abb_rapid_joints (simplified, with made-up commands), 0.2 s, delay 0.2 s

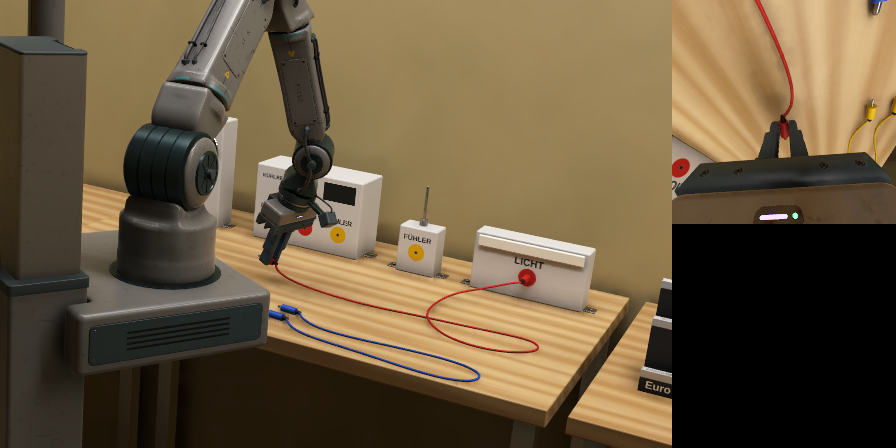R joints -35 37 -12 127 65 31 -143, 393 236 49, -11 34 -93, -95 -30 1, 13. Torso joints 545. Base. Camera -669 -1429 684, 56 78 -27, 82 -56 9
MoveAbsJ [-34.6,36.5,-12.0,127.0,64.5,31.1,-142.6], v10, fine, tool0;
g_MoveTo 12.9;
Set_torso [545.0];
Set_base [0.0,0.0,0.0];

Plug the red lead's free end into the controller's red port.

MoveAbsJ [-44.0,34.0,-15.5,124.9,73.7,24.5,-114.7], v200, fine, tool0;
g_MoveTo 0.3;
Set_torso [543.9];
Set_base [-0.1,0.0,0.0];
